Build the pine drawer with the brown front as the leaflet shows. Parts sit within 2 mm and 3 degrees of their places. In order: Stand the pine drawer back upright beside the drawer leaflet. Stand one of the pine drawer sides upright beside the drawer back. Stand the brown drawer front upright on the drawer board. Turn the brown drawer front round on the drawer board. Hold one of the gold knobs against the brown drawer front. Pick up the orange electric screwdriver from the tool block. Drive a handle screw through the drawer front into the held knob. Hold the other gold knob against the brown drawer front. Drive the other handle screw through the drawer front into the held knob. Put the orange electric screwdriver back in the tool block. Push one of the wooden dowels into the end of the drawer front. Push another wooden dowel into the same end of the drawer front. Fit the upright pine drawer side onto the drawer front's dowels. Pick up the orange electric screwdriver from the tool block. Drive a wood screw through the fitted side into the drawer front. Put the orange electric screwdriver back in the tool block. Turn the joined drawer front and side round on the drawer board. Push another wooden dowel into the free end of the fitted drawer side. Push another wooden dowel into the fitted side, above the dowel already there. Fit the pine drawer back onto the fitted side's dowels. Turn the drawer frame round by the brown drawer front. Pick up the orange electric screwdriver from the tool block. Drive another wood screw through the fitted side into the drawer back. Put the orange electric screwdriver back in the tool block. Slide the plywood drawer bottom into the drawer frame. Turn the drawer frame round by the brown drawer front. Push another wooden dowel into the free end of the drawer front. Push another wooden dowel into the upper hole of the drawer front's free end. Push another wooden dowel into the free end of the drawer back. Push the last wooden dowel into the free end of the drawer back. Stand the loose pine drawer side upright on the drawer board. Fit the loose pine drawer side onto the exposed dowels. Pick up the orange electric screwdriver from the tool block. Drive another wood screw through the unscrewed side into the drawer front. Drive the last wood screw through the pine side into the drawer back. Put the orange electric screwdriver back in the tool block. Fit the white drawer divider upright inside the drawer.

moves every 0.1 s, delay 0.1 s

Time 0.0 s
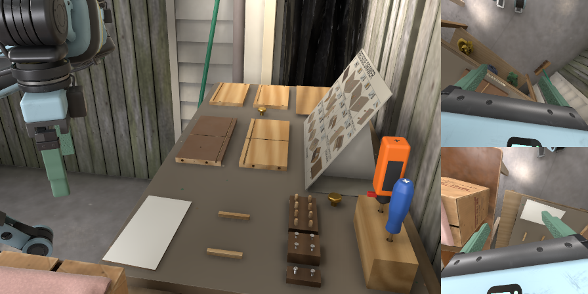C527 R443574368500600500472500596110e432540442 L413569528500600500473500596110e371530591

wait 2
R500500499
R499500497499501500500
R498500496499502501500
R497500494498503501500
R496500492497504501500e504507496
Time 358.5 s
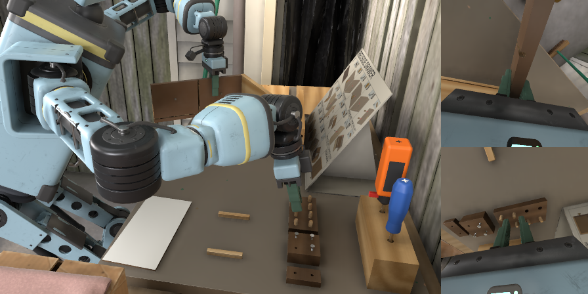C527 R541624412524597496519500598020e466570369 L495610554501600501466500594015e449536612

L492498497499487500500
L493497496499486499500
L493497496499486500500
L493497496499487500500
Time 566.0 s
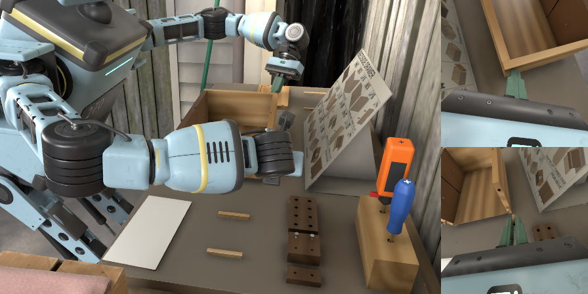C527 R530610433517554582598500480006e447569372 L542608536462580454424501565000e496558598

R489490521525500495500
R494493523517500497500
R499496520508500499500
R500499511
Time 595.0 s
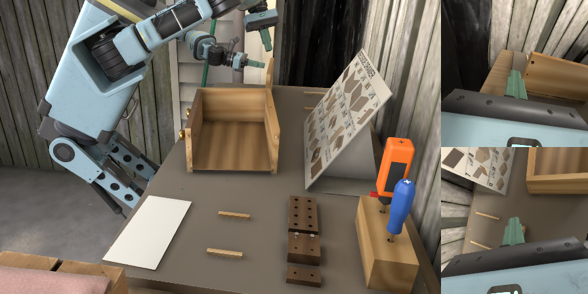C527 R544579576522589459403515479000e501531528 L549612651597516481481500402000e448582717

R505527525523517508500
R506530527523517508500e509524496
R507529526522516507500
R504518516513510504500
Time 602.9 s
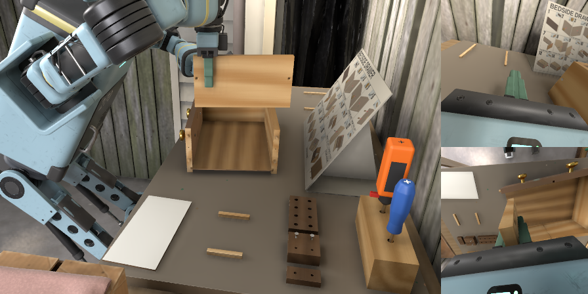C527 R493575471499600501502499600015e463527403 L539612579595516474473500404000e443582655

B494475495
B495478496
B496482497
B496486497
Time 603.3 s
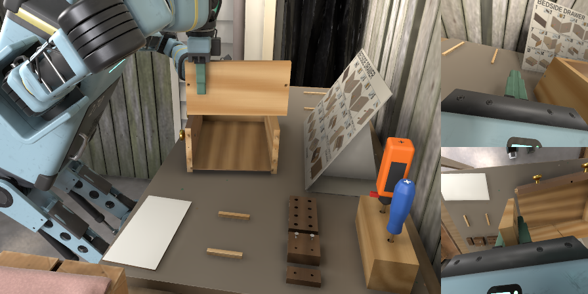C527 R489575459499600501504499600015e458528391 L537612566595516472472500404000e442582643

B497490498
B499494499
hold
hold
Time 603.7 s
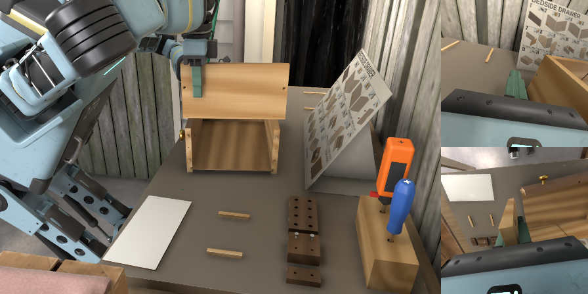C527 R488575455499600501504499600015e455528386 L536612562595516472471500404000e442582638

hold
hold
hold
hold
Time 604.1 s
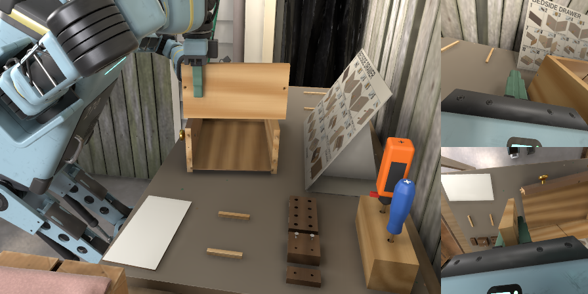C527 R488575455499600501504499600015e456527386 L536612562595516472471500404000e442582638

hold
R499515500 L502495506490495505500
R498532499 L504491511480489511500
R498540499 L504490513475487513500
R498539499500501499500e505514497 L504490513475486513500
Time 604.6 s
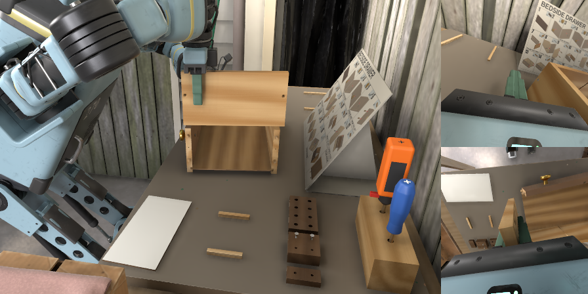C527 R487582455499600500504500600015e457531385 L537610564595520476479484403000e442581638

R497538500e504513497 L504490514476486513500
R497537500e505515497 L503491513476486512500
R498538499500500499500e506517498 L502493512476486512500
R498537499e506515500 L501495510476486512500
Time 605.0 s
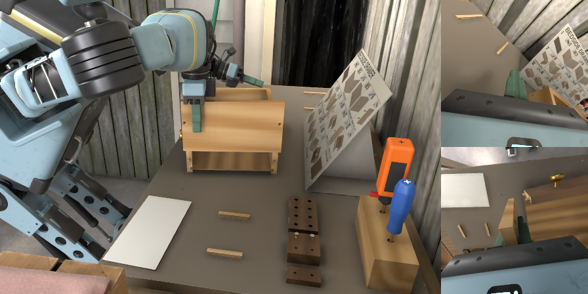C527 R486599455499600500505500600015e459537384 L539606570594531487505449414000e442578639

R498532501500500499500 L500497510476485512500
R499525503 L499498510477484511500
R500519505 L497500509477484511500
R500514505500500499500 L497501508477483511500
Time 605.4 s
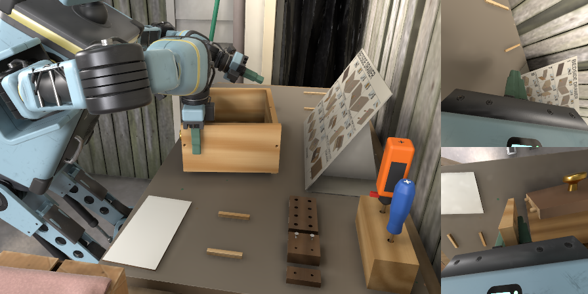C527 R486613455500600500505500600015e462543384 L539604575590544494533426442000e443577639

R501507503 L496501508478483511500
L495502507478482511500
R500499500 L494502506478482511500
L493502504479482511500
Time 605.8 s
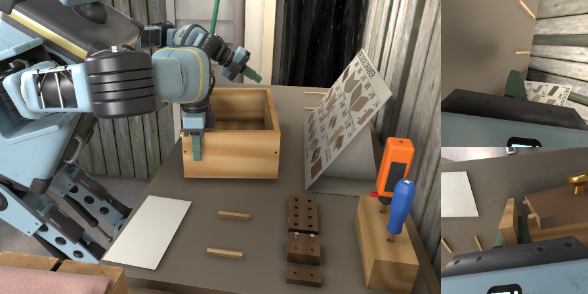C527 R486618457500600500505500600015e464546385 L537605578582557499556419480000e444577638

L492502503479481511500e505496498
L491503502479480512500
L490502502480480512500
L489503500481480512500
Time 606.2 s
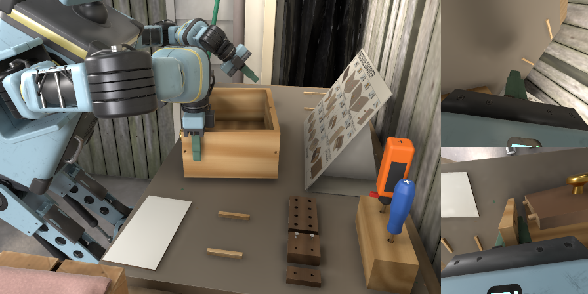C527 R486618457500600500505500600015e464545385 L534606579571570501568430523000e445576638

L488502499481479511500
L488502499482479512500
L487501498482479513500
L486501496483478513500
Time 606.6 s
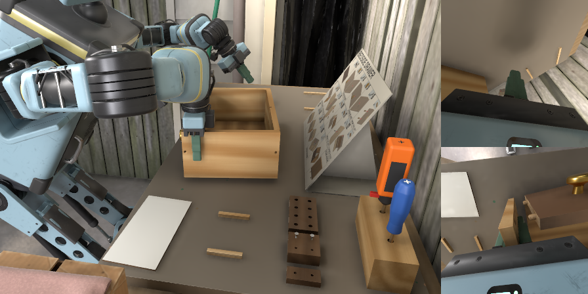C527 R485618457500600500505500600015e464545385 L529607579558582500565454560000e447576637

L485502495484478513500
L485501494484478513500
L484501493485477514500
L483501493485477514500
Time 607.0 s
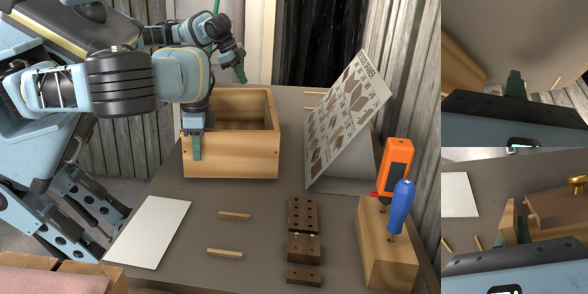C527 R486618457500600500505500600015e464545385 L522607577542591494546484587000e449576636

L483501492486477515500e503498499
L482501491487477516500
L482500490488478516500
L482500490488478517500
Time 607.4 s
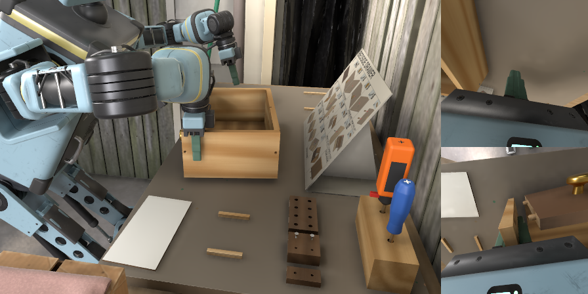C527 R485618457500600500505500600015e464546385 L515608574524596486514511598000e451576635

L481501489489477518500
L481501488490477518500
L481501487491478519500
L480501487492479520500
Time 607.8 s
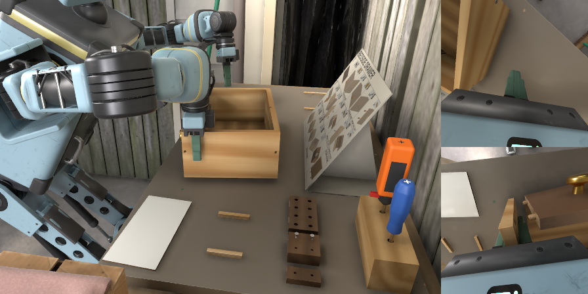C527 R486618457500600500505500600015e464546385 L507608569506597476476525594000e451577634

L480502487493479521500
L480503488493479521500
L480503488494480522500
L480503487494480523500
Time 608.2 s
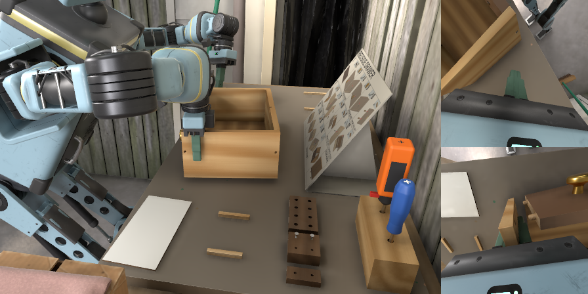C527 R486618457500600500505500600015e464546385 L498609563486592464441522578000e451579634

L481504486494480523500
L482504488495482522500e494500503
L489501492497489513500
L496500497499496505500
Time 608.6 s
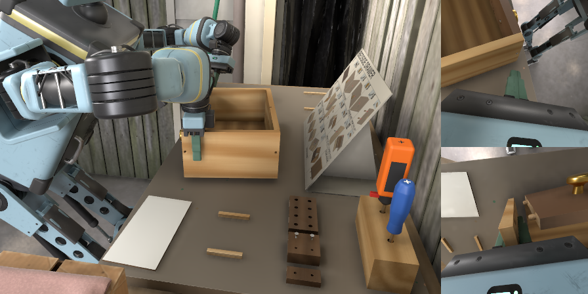C527 R486618457500600500505500600015e464546385 L490611558470581450417503556000e449580635

hold
hold
L500508494500500499500
L501515488
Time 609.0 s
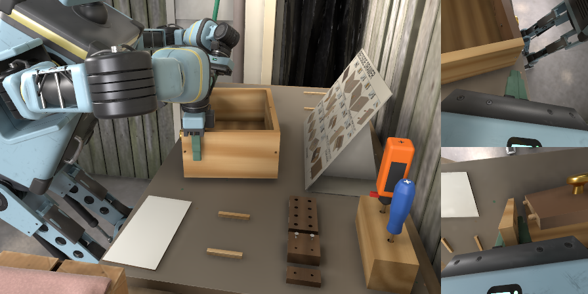C527 R486618457500600500505500600015e464546385 L489611557468579448415500552000e449580635

L501516486501501499500
L501512487
L500507489500500499500
L500503492
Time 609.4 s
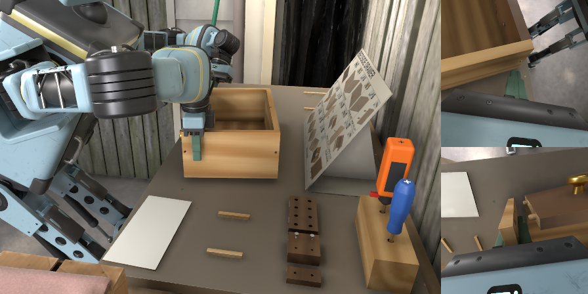C527 R486618457500600500505500600015e464546385 L489616552468580449415500553000e452583633

L500501496
hold
hold
R501501503
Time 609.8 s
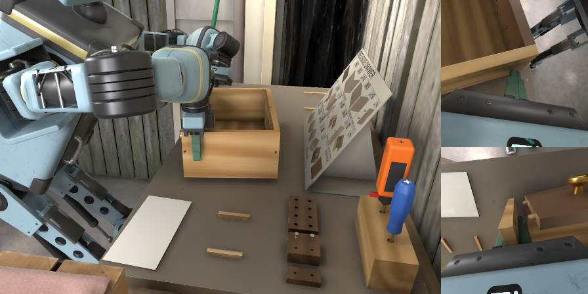C527 R486618457500600500505500600015e464546385 L489617550469580449415501553000e453584632

R502503506
R502504507500501500500
R501504506
R501505504
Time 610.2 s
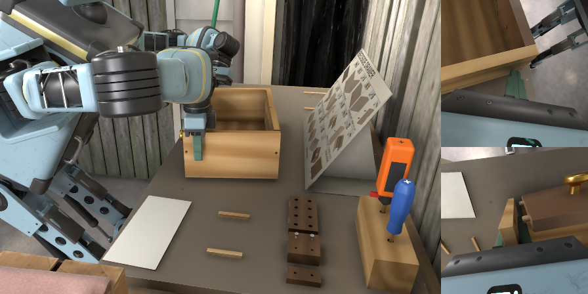C527 R486619459499600500506500600015e465546387 L489617550469580449415501553000e453584632

R501505502
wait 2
R500501501
R500500502
R500500503
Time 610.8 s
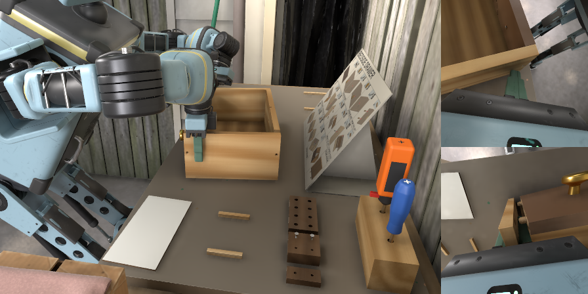C527 R486620460499600500506500600015e466547388 L489617550469580449415501553000e453584632

R500500504
R501500504
R501500503
R501500503e501496503
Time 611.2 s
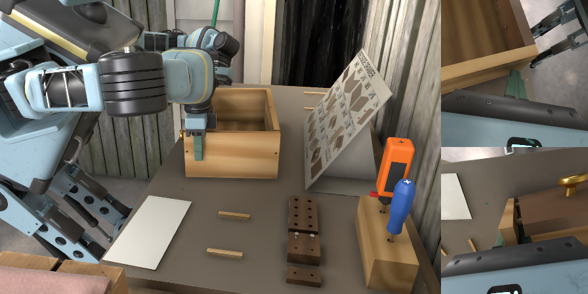C527 R486620461499600500506500600015e467547389 L489617550469580449415501553000e453584632

R500500503
hold
R500500502
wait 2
R500500505501500499500 L500500499
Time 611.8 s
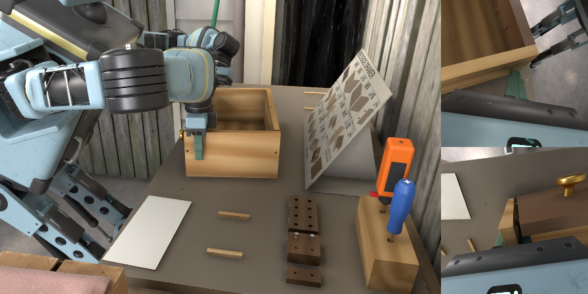C527 R487620462499600500506500600015e467546390 L489617550469580449415501553000e453584632

R500499507 L499500497499500500500
R500499509502499499500 L499500495
R501499511 L499500493498500500500
R500499512503499499500 L499500491497500500500
